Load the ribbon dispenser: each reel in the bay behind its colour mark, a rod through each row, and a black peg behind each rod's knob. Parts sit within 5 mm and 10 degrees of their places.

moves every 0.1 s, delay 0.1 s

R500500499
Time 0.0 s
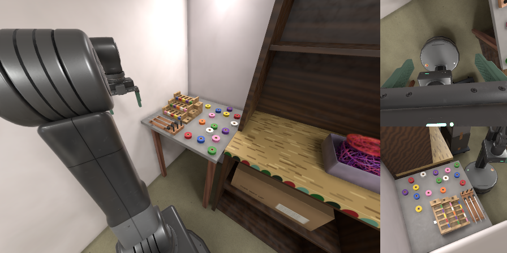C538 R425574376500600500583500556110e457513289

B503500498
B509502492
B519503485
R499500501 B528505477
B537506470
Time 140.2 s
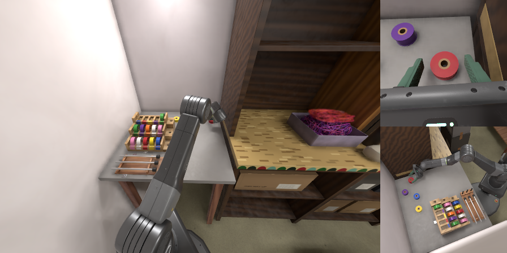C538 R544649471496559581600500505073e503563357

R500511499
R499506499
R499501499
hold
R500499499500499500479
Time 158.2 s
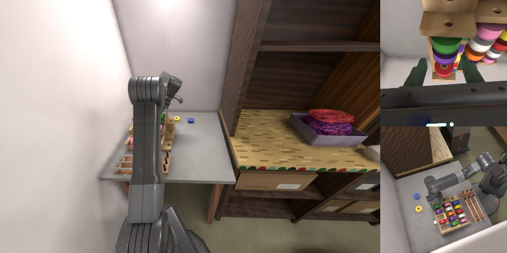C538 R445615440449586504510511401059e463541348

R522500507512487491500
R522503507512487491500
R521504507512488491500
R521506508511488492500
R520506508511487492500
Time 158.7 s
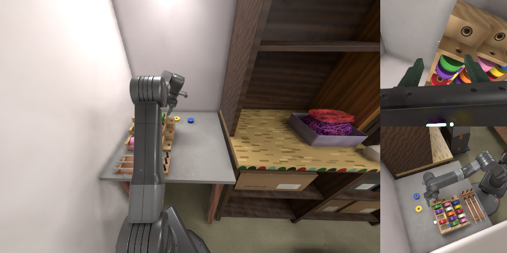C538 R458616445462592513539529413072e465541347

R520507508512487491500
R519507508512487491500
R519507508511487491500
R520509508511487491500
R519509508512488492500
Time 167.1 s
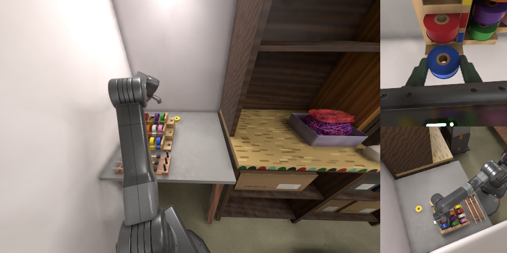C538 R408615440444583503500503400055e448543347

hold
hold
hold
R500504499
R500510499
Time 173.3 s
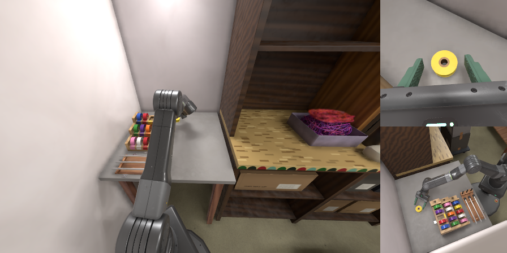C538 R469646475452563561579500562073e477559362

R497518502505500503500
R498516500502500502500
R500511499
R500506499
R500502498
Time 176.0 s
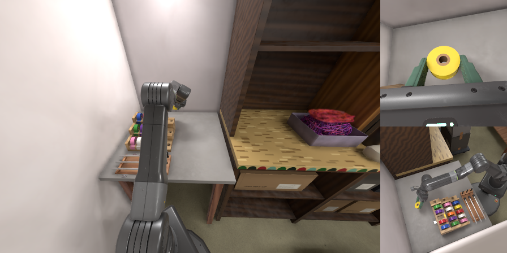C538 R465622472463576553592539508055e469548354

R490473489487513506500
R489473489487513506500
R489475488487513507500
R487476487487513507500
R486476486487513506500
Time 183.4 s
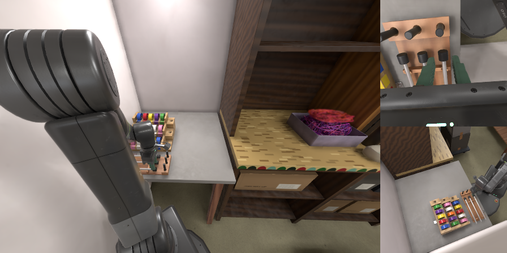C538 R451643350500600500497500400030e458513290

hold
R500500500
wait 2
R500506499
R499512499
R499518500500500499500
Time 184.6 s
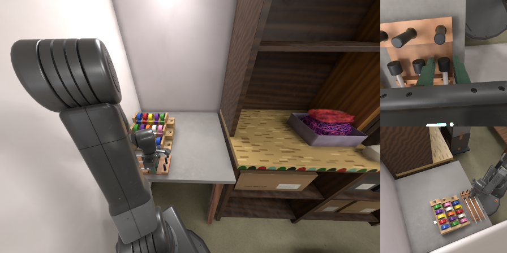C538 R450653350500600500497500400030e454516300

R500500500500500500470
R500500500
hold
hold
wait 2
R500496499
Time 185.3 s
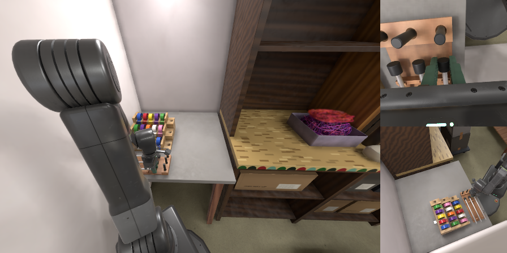C538 R450653350501600500497500400020e453516301

R501491500
R503481501
R507471503
R515464506
R523463510
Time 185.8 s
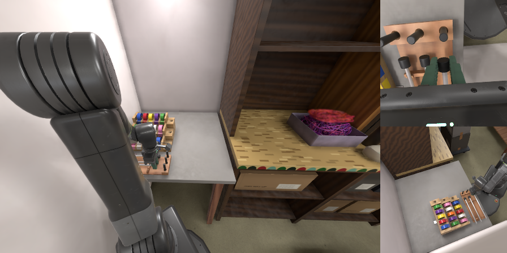C538 R454641352500600500497500400020e459513290

R531467515
R537473518
R541480521
R544486522
R545491523
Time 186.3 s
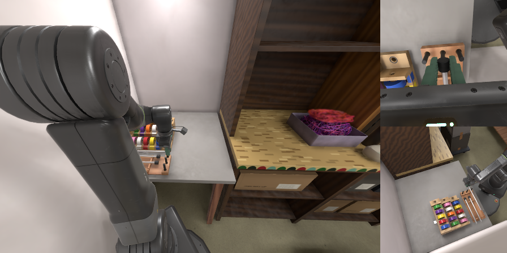C538 R474627362500600500497500400020e464513289

R545494524
R545498525
R545502526
R544506526
R543510527
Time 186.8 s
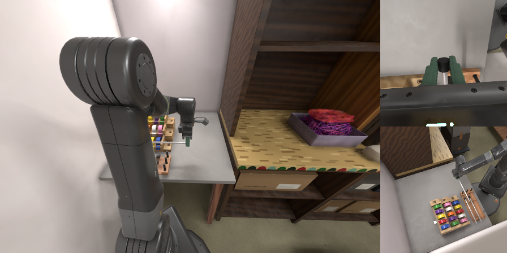C538 R499627376500600499497499400020e470517304

R540515527
R536519528
R530525527
R522529526
R512528521501500500500
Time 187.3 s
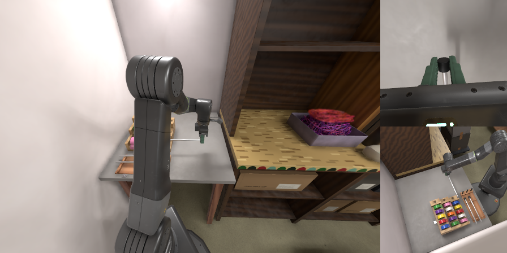C538 R517637389500600499497499400020e479524321

R505524515
R501515508
R499507503
hold
R499500498
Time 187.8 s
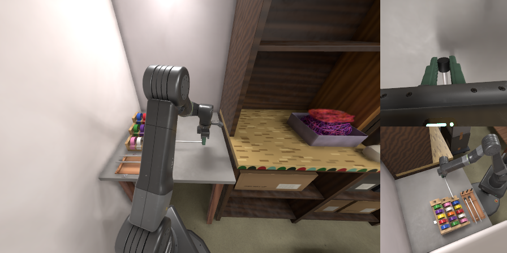C538 R519646395500600500497500400020e482531332

hold
hold
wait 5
R496499498
R493499498
R489499499
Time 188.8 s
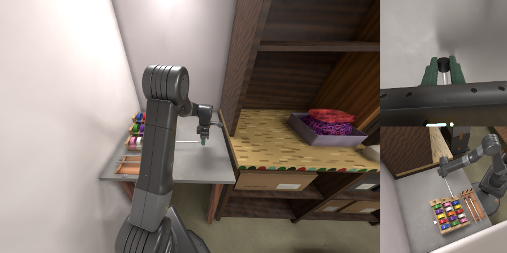C538 R518646395500600500497500400020e482530331

R486500500
R484500500
R484499499
R484498499
R484499500500500500500
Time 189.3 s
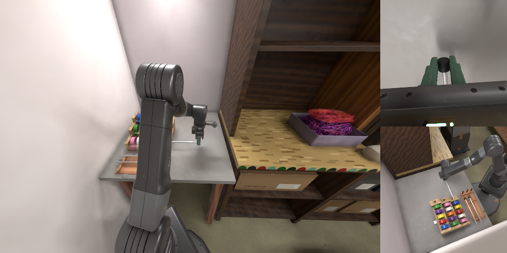C538 R510646395500600500497500400020e479529331

R479499500
R475499499
R471499499
R469499500
R468499500
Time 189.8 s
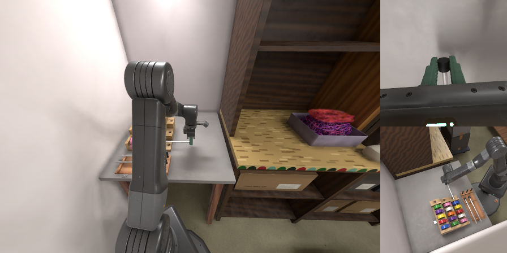C538 R497646396501600500497500400020e473528330

R468499500
R468499500
R468499500
R468499500
R468499499
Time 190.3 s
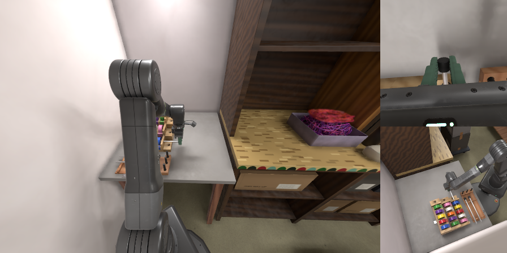C538 R478646396501600500497500400020e463527328

R469499499
R470499500
R475499500
R480499499
R483499499
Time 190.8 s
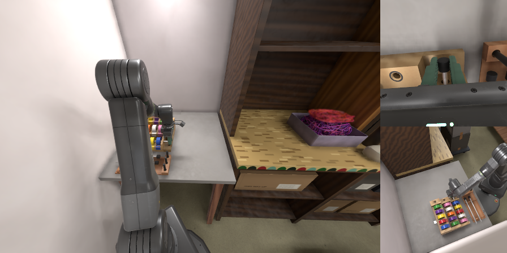C538 R465646397501600500497500400020e458527327

R485499499
R489499499
R493499499500500500512
hold
hold
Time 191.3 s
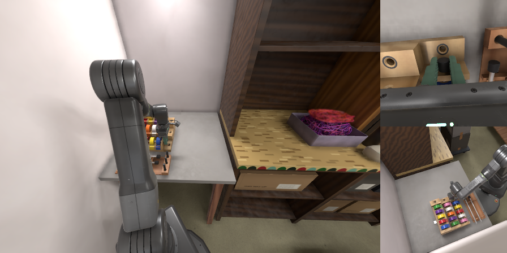C538 R458646397501600500497500400020e455527327

hold
hold
hold
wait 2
R500493499
R499486497
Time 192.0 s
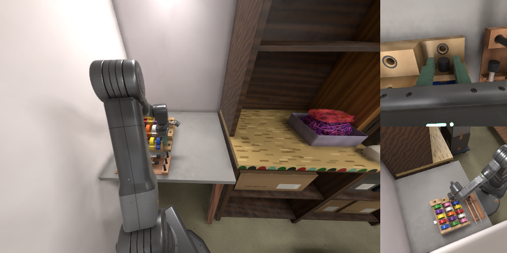C538 R458646397501600500497500400032e455527327

R497478488
R495473476
R493479462
R491490452
R489500448
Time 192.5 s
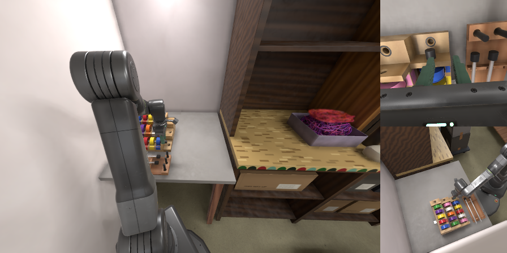C538 R456636387501600500497500400032e456520314

R489506449500500500506
R491512456
R493515465
R495513479
R498508491
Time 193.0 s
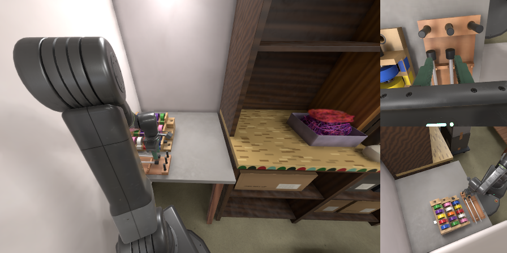C538 R451641362501600500497500400038e456515298

hold
hold
hold
hold
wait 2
R500501500
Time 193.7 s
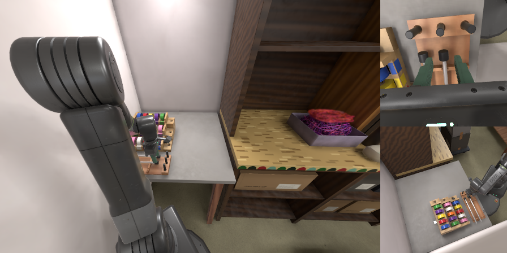C538 R451642361501600500497500400038e456515299

hold
hold
hold
R500505499
R500511499
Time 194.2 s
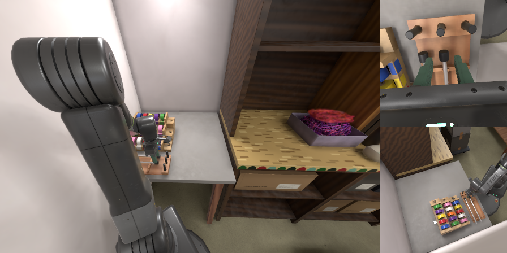C538 R451644361501600500497500400038e455516300

R500518499
R500521499
R500516499
R500509499
R500504499
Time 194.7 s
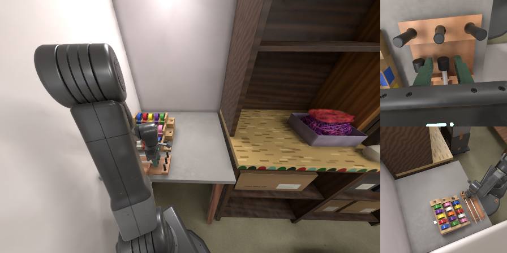C538 R451652361501600500497500400038e453518307

hold
hold
R500499500500500501462
hold
hold
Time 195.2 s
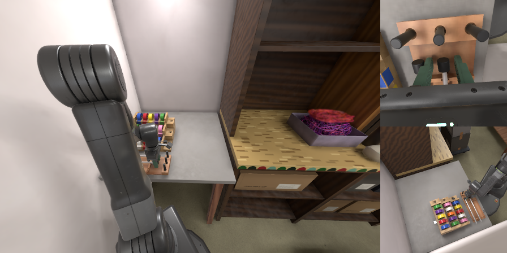C538 R451653361500600500497500400038e453518308

hold
hold
hold
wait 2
R500496499
R501491499
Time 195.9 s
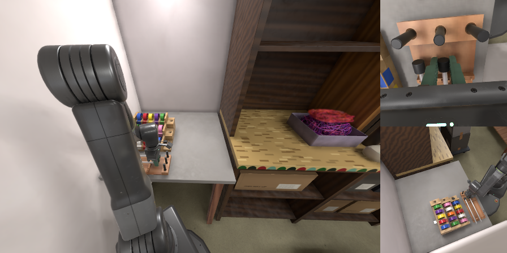C538 R451652361500600500497500400020e453518307

R504480501
R508469504
R515462508
R523460513
R531464519
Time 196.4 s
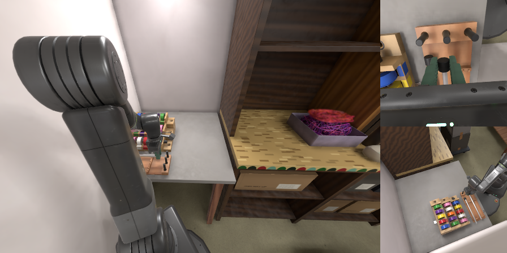C538 R456638364500600500497500400020e458515298

R537469523
R540475525
R542480527
R543485528
R544489529
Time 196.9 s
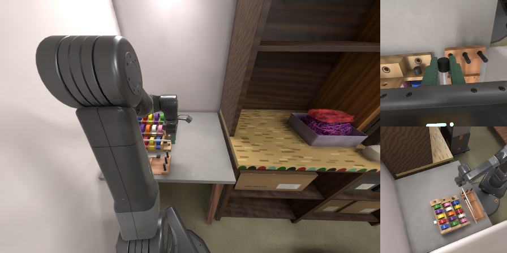C538 R480622379499600500497500400020e465515301

R544492530
R544495530
R543499531
R542502532
R540507533
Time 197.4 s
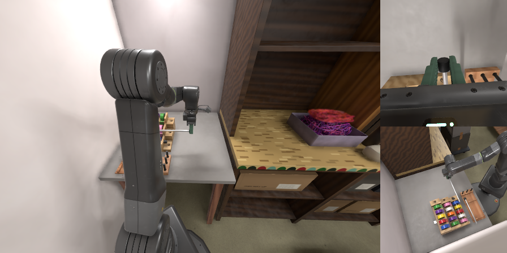C538 R501621394499600500497499400020e471520315

R538512533
R531519532
R524525530
R514526525
R506523518
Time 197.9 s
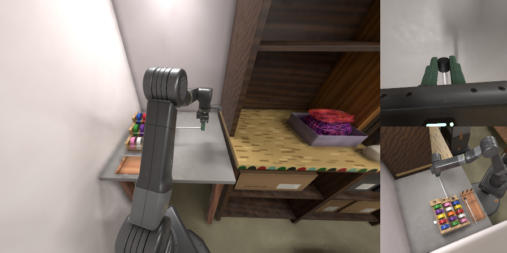C538 R519631412500600499497499400020e481532335

R500514509
R499506503
R499501500
hold
hold
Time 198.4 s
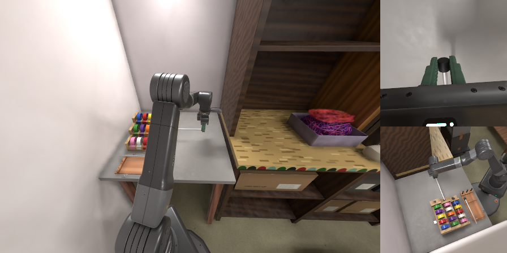C538 R520637416500600500497500400020e483538341

hold
hold
R499499498
R499498497
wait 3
R496499499
R491499499
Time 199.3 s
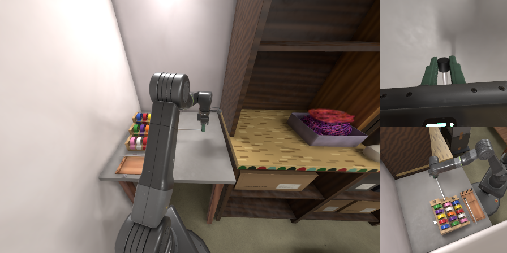C538 R519636416500600500497500400020e483537341

R487499500
R484499500
R484499499
R483499499
R482499499
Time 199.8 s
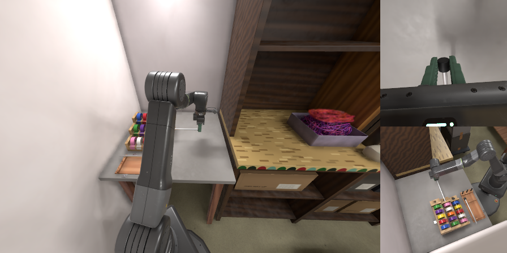C538 R513636416500600500497500400020e479536340

R480499500
R475499500
R470499499
R466499499
R466498500
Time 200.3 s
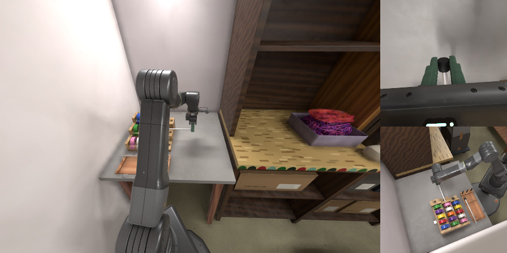C538 R498637416500600500497500400020e472534338

R466499500
R466499499
R466499499
R466498500
R466499500
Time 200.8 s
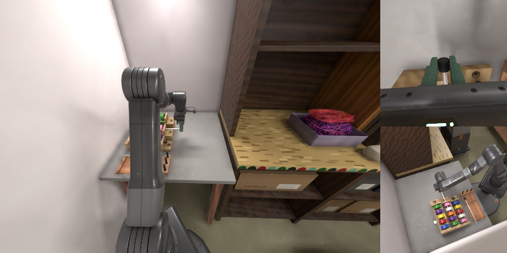C538 R481637417500600500497500400020e465533337

R467499499
R471499499
R476498499
R481499499
R484499499
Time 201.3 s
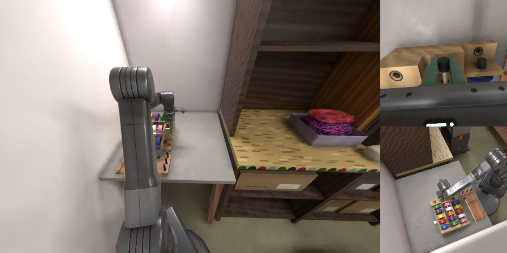C538 R465636417500600500497500400020e458533337

R487499499
R491499499500500500512
hold
R498499499
hold
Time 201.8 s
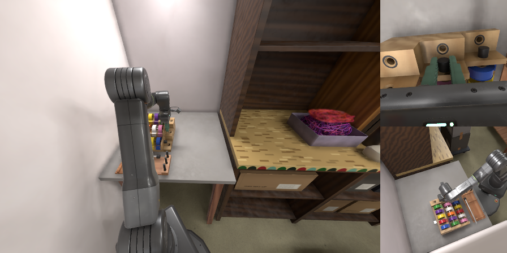C538 R459636418500600500497500400020e455533337

hold
hold
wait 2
R500493498
R500486496
R498480487
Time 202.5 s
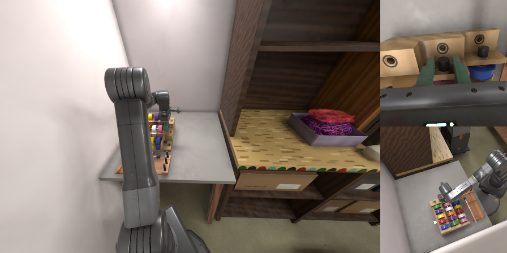C538 R459636417500600500497500400032e455533336

R496479475
R493487462
R492498453
R491506449
R491511448500500500506
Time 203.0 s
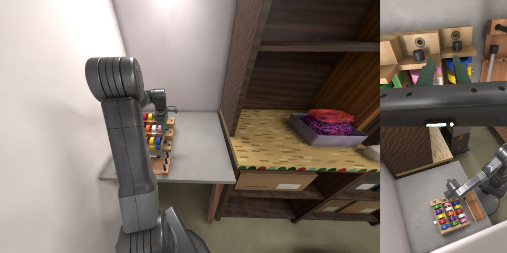C538 R456629400500600500497500400032e455522318

R492516450
R492518452
R493520459
R495520468
R497515480
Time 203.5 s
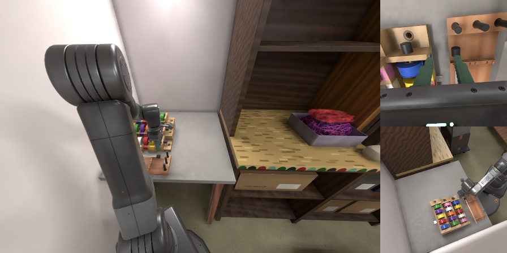C538 R452638377500600500497500400038e455518308

R498508491
R499503497
hold
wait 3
R501500500
hold
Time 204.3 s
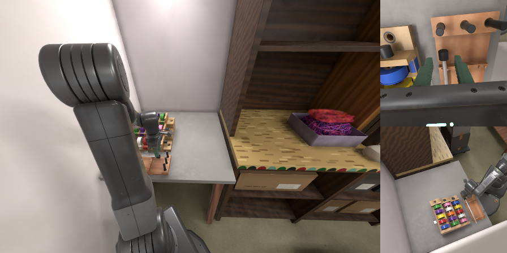C538 R451642372500600500497500400038e455518307

R500500500
hold
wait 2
R500505499
R500512499
R499519499
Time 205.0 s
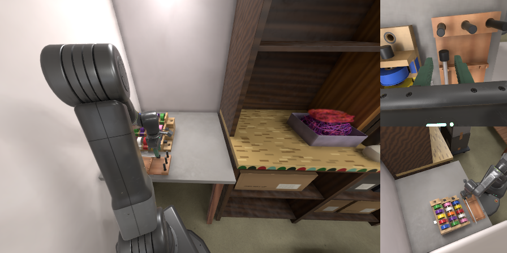C538 R451643372500600500497500400038e454518308

R499521499
R500516499
R500509499
R500504499
hold
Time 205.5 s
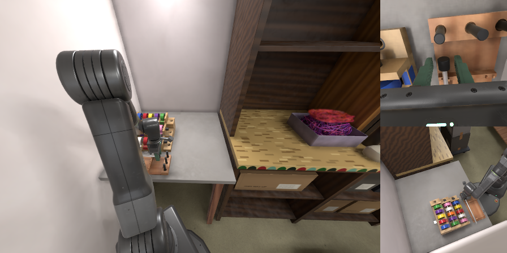C538 R451653372500600500497500400038e452521315

hold
R500499499500500500462
hold
hold
hold
